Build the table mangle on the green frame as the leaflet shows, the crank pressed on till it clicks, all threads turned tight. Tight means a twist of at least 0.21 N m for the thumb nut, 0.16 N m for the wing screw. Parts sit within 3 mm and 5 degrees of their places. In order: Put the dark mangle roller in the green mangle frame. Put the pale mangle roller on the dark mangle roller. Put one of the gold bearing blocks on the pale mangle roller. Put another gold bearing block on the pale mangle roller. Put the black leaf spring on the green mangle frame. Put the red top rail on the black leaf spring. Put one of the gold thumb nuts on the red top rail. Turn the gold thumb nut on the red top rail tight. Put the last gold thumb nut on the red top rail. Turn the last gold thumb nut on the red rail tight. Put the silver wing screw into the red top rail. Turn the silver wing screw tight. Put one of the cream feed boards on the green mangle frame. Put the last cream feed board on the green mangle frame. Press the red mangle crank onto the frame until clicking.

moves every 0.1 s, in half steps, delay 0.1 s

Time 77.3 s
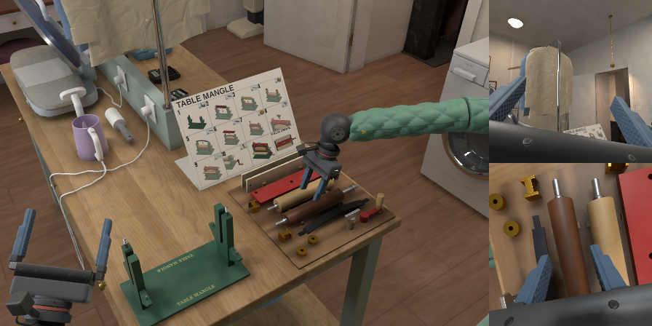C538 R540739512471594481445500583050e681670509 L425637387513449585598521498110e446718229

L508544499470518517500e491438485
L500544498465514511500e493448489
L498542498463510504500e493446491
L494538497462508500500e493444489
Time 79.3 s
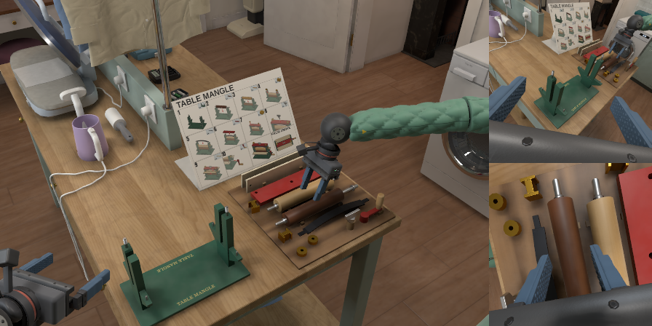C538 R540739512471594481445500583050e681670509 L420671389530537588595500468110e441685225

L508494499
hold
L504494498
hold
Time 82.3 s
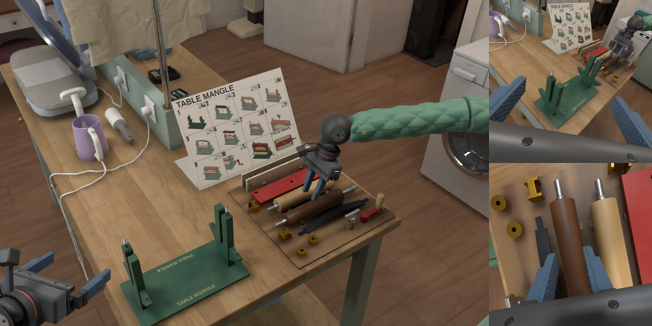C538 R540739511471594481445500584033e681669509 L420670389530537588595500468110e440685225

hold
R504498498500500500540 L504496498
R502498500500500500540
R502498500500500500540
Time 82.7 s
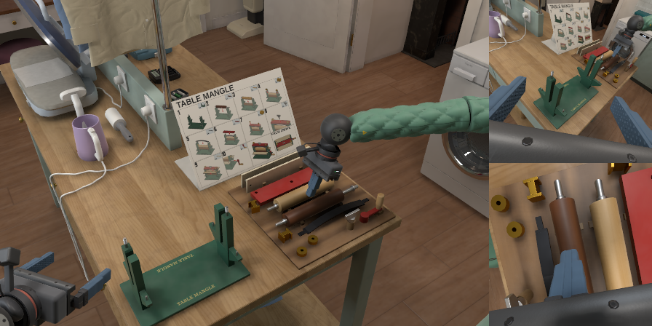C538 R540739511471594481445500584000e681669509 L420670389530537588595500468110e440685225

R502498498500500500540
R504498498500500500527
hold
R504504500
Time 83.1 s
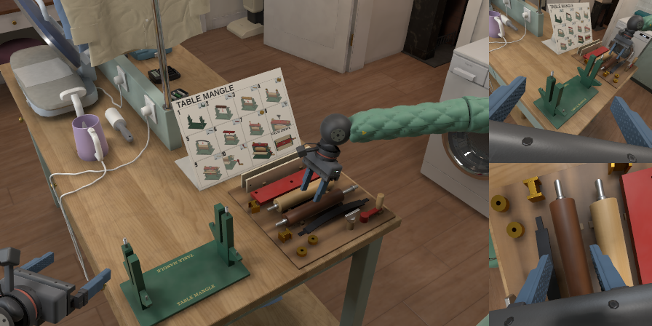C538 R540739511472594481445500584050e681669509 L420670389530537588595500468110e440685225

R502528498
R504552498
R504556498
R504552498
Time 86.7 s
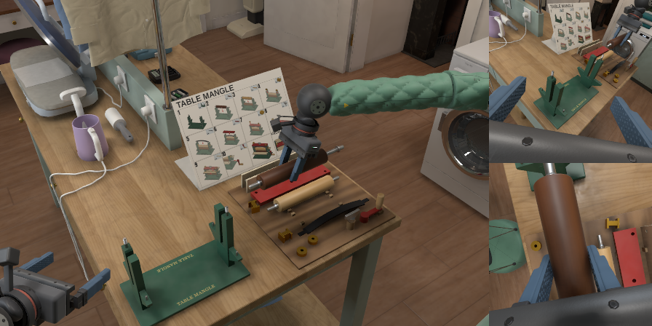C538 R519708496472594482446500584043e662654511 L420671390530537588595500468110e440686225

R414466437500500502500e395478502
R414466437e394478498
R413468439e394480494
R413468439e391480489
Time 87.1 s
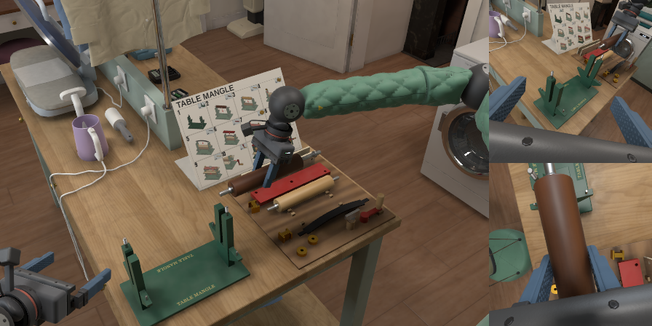C538 R501702483471594482446500584043e643649511 L420670389530537588595500468110e440686225

R414468437e389482485
R413468439e391484481
R413468439e388482475
R417468442e392484471
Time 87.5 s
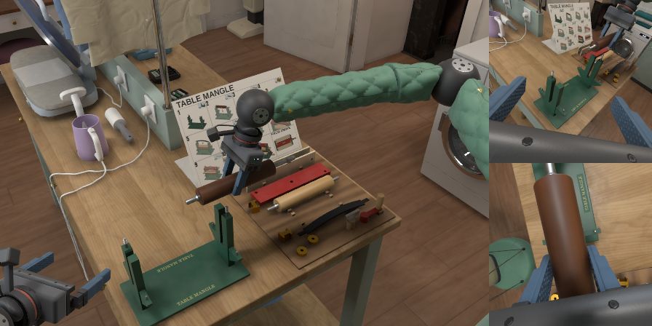C538 R482696470471594481445500584043e622644508 L420670389530537588595500468110e440685225

R415466440e391486467
R414468437e391488463
R415472440e393490459
R423492444e401504462
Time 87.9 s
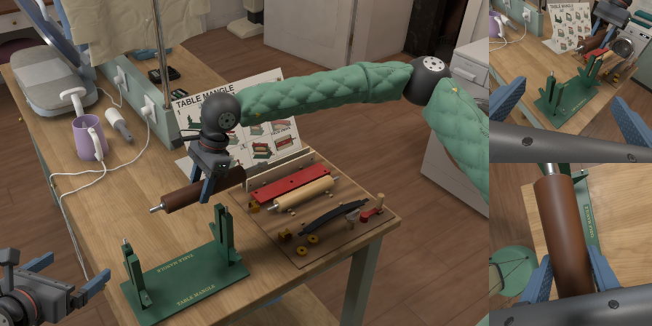C538 R464691457471594482445500584043e602640502 L420670389530537588595500468110e440686225

R440524456e419518470
R463554472e439534482
R485568488e462544494
R500576498e476548502
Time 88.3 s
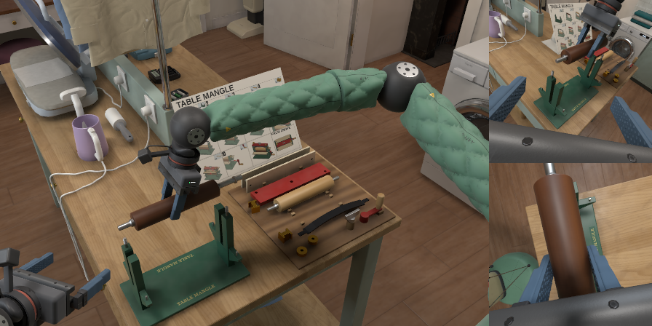C538 R449695447471594482445500584043e587641496 L420671389530537588595500468110e440685225

R506576501e478548502
R506556501e482538500
R504524498e482522496
R504500498500500500500e482510494
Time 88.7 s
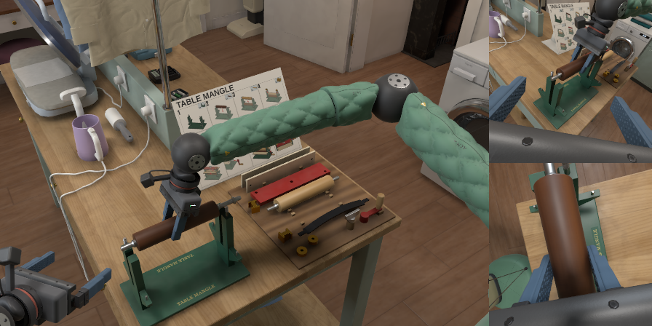C538 R449711447471594481446500584043e586649497 L420670390530537588595500468110e440685225

hold
hold
hold
hold
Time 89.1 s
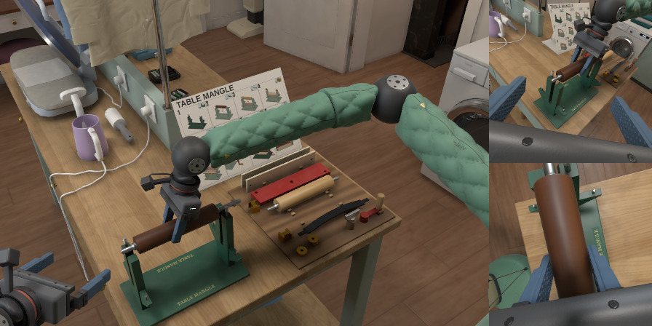C538 R449712447471594481445500584043e586649497 L420670389530537588595500468110e440685225

R504492502
hold
hold
hold
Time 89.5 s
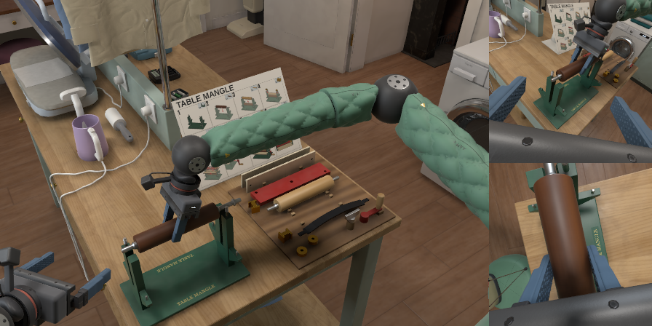C538 R449712447471594481446500584043e586649497 L420670389530537588595500468110e440685225

R506504499
R506514499502500498500
R506532499
R504546498
R504566498
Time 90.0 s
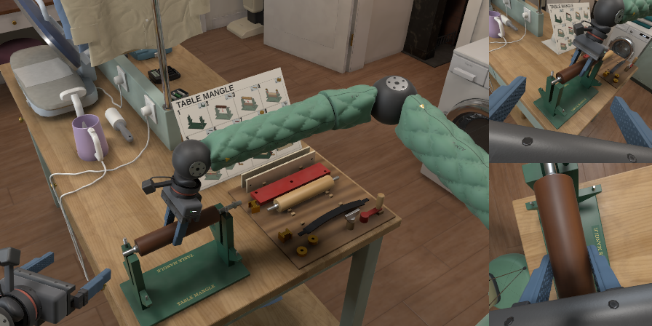C538 R449716447472594482446500584043e585650497 L420670389530537588595500468110e440685225

R504578500
R504584500
R504580500e478550496
R504562498e478540494
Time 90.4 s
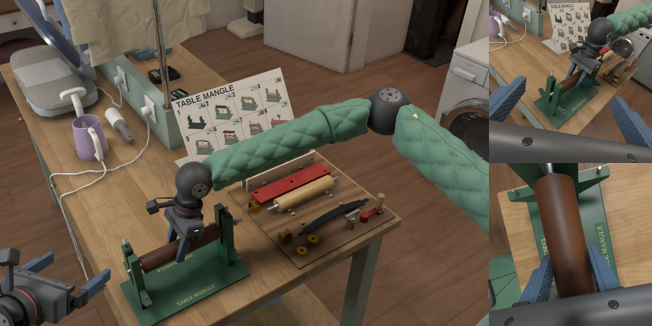C538 R449732447472594482445500584043e584659498 L420670389530537588595500468110e440685225

R504544498e480534494
R504518498e484522494
R504504500e488510495
hold
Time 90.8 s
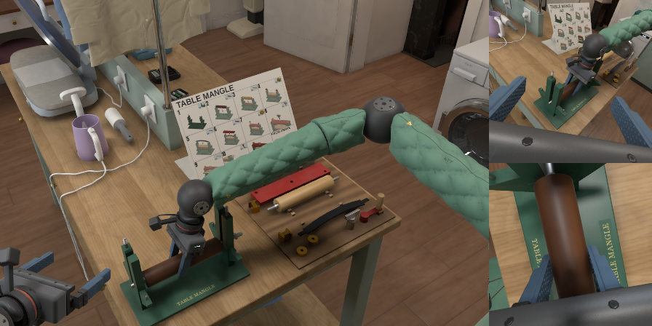C538 R449743447472594482445500584043e583664498 L420670389530537588595500468110e440685225

R504494500
hold
hold
R502494498
hold
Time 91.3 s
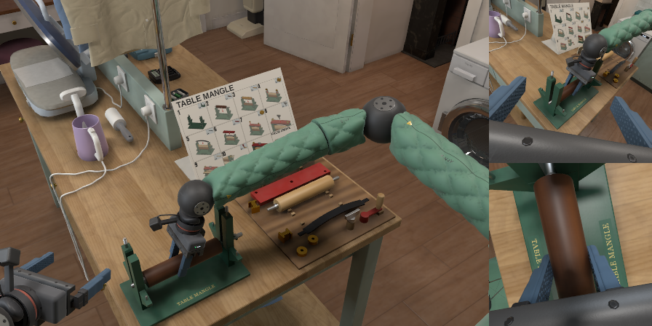C538 R449744447472594482445500584043e583664498 L420670389530537588595500468110e440685225

R502494498
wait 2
R502496498500500500510
R502496498500500500508
hold
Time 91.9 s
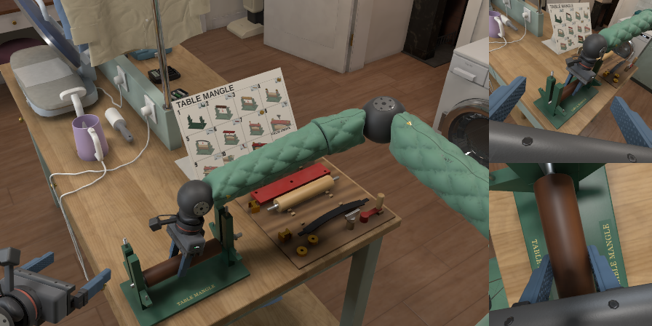C538 R449743447472594482446500584051e582664498 L420670389530537588595500468110e440685225

R504498500
R504474500
R504430500
R504392500
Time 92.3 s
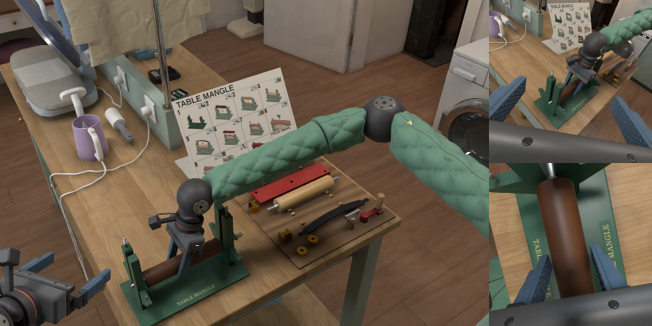C538 R449740447472594482446500584051e582663498 L420670389530537588595500468110e440685225

R504380498
R504382496e493448487
R502382498
R508388505
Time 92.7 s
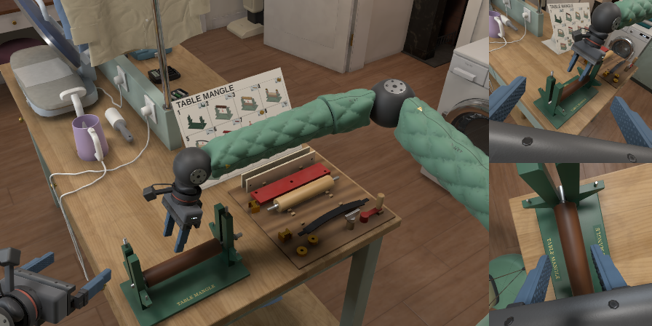C538 R449716447472594482446500584051e585652497 L420670389530537588595500468110e440685225

R521392516
R543418534498500502500
R565452557498500504500
R582486570498500504500e577514534
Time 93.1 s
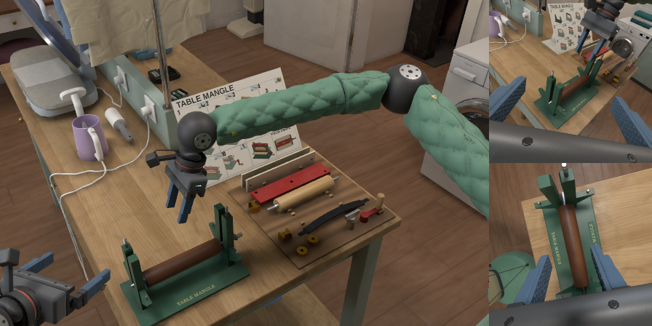C538 R455697452471594482446500584051e591643498 L420670389530537588595500468110e440685225

R587502575498500504500e583520534
R587508573496500504500e585528532
R586510571496500504500e582530528
R583512572498500504500
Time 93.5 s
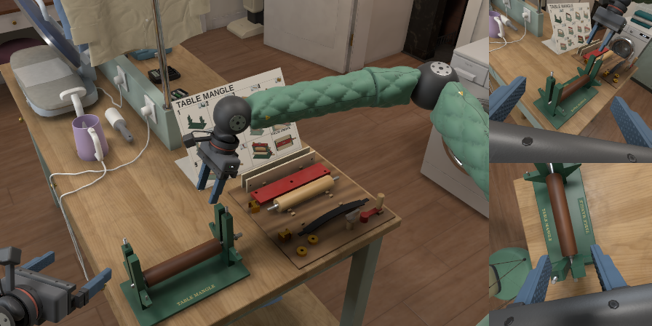C538 R472698468468592479446500584051e611645506 L420670390530537588595500468110e440685225

R583510572498500504500
R585510573498500504500
R587510573498500504500
R587510573498500504500e581530510
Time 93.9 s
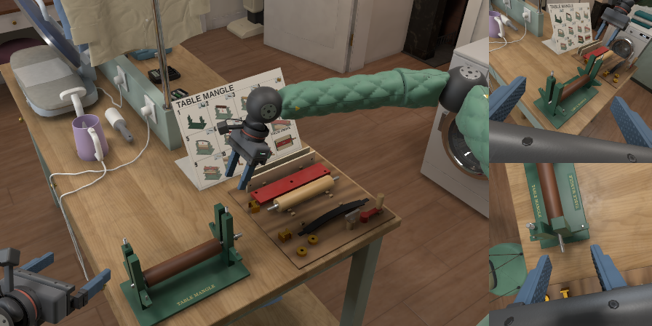C538 R489701483465591478446500584051e632651511 L420670389530537588595500468110e440686225

R583510572498498504500e576526505
R585510575498500504500e578524502
R587512573498500504500
R587508575498500504500
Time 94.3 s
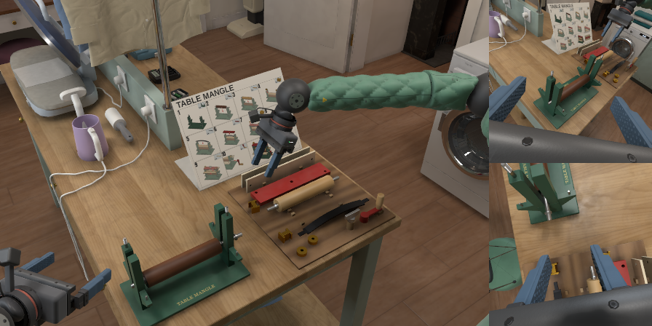C538 R506704499463590476446500584051e651656513 L420670389530537588595500468110e440686225

R585510573498500504500
R587510575498500504500e567526492
R585510573498500504500e563522490
R582518570498500504500e557522489
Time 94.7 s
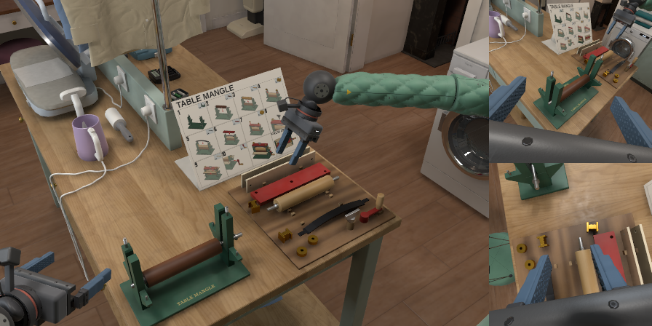C538 R523706515460588474445500584051e669662511 L420670389530537588595500468110e440686225

R572534561498500504500
R557550550
R537570532
R519578514
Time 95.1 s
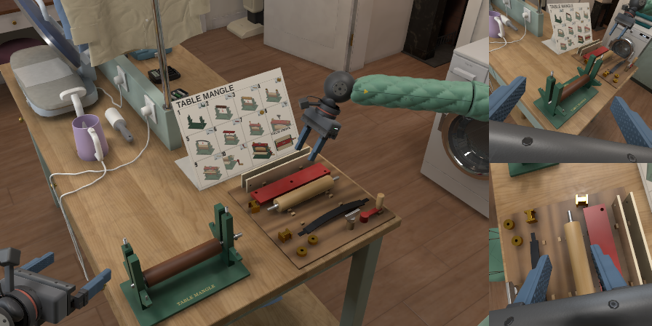C538 R537715527458587473445500584051e682667509 L420670389530537588595500468110e440686225

R508580503500500500500
R504578498e485526505
R502580498
R502560500
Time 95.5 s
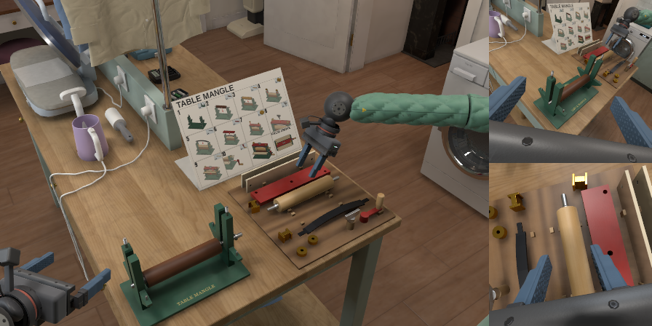C538 R538732528458587473445500584051e683674509 L420671389530537588595500468110e440686225

R504532498
hold
hold
hold
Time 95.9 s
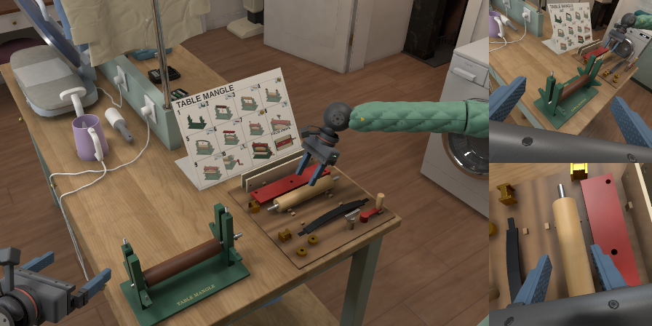C538 R538738528458587473445500584051e683677509 L420670389530537588595500468110e440686225

R502526500
R500554500
R502562500
R502548502
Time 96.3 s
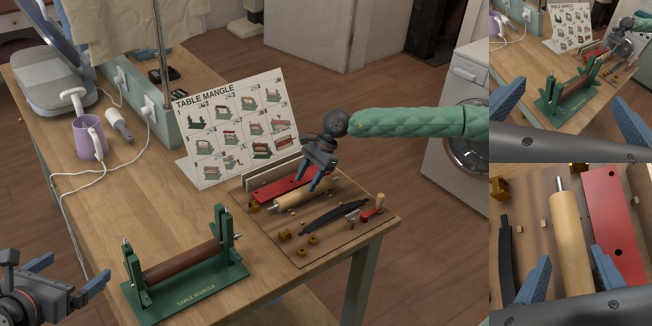C538 R538746528458587473445500584051e682679509 L420670389530537588595500468110e440686225

R504544500
R502536498e482516504
R502524498e488508503
R502512498
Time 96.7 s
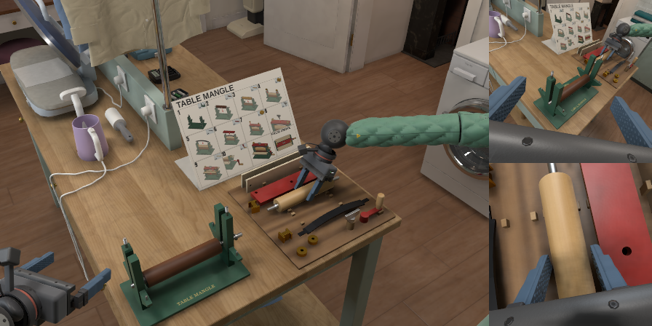C538 R537755528458587473445500584051e681683509 L420670389530537588595500468110e440686225

hold
hold
R504498500500500500460
R504498500500500500460
R502498500500500500460
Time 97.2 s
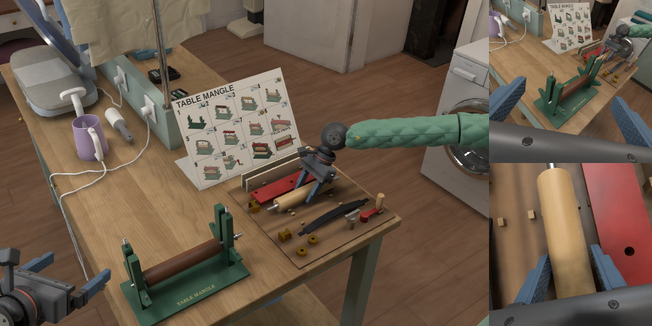C538 R538756528458587473445500584051e681683509 L420670389530537588595500468110e440686225

R502496498500500502460
R502496498500500502490
R502496500500500500490
R502492500500500500490
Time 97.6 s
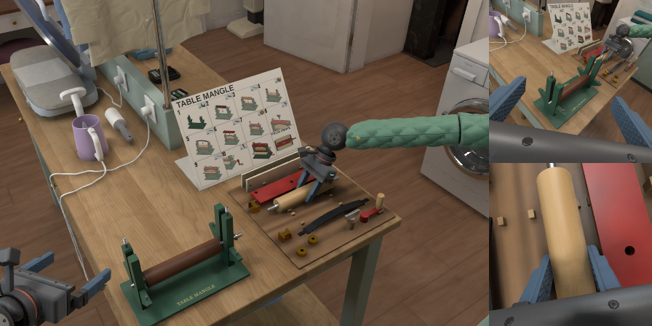C538 R538756528458587473445500584043e681684509 L420670389530537588595500468110e440686225

R502482500
R502462498
R504440498
R504426498
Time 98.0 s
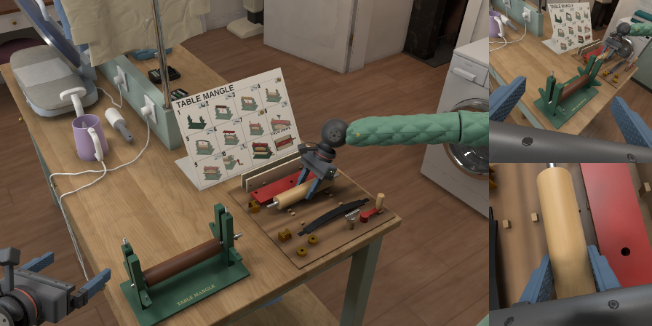C538 R537751528458587473445500584043e681682509 L420670390530537588595500468110e440686225

R504420500
R502436500e492476503
R502470500
hold
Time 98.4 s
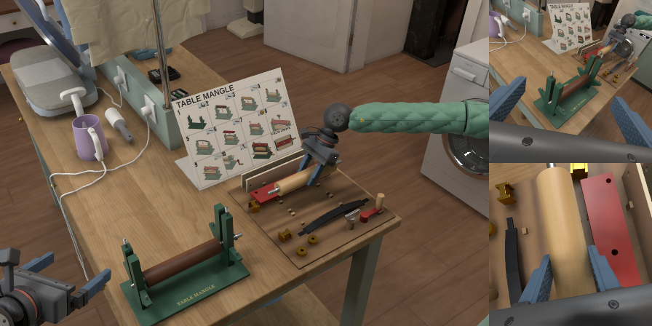C538 R538738528458587473445500584043e683677509 L420670389530537588595500468110e440686225

hold
hold
R504494498
hold
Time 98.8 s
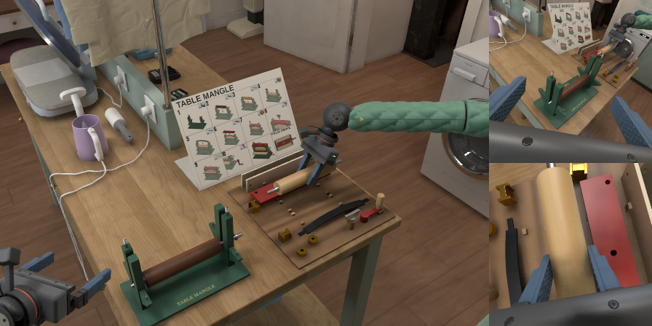C538 R538738528458587473445500584043e682677509 L420670390530537588595500468110e440686225

R504494498
hold
hold
R504448498
R502402496
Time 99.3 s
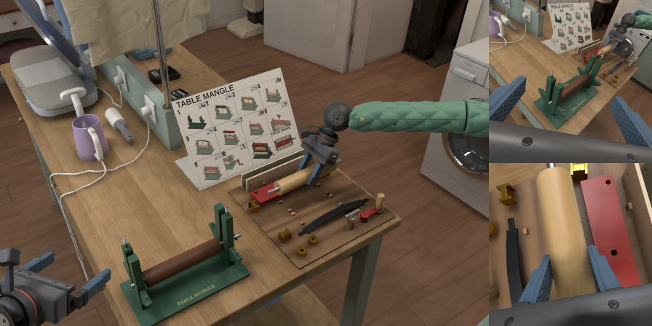C538 R538738528458587473445500584043e682677509 L420670389530537588595500468110e440686225

R491378489
R478390476e471464507
R452412455e453464511
R434444437e438470514
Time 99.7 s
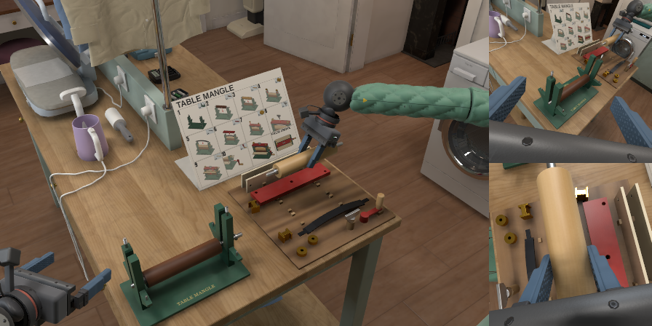C538 R535717526458587473445500584043e681670509 L420670389530537588595500468110e441686225

R421466426e424484517
R419470426e422482515
R419476422e414484514
R421474424e412486512
